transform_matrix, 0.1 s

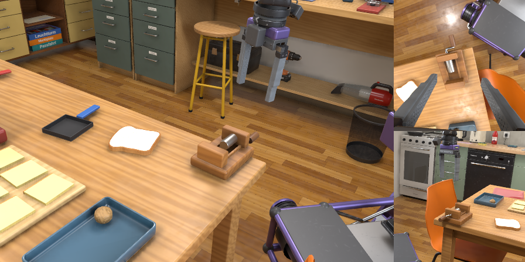R 415 -127 949, 4 -6 -100, -42 91 -7, 80. Camera 690 556 1258, -19 -84 -51, -98 19 5
matrix: -0.908 -0.417 0.045 0.415 -0.419 0.906 -0.062 -0.127 -0.015 -0.075 -0.997 0.949; gripper: 0.080

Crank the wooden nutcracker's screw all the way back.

matrix: -0.998 -0.046 0.041 0.405 -0.042 0.993 0.107 -0.138 -0.045 0.105 -0.993 0.933
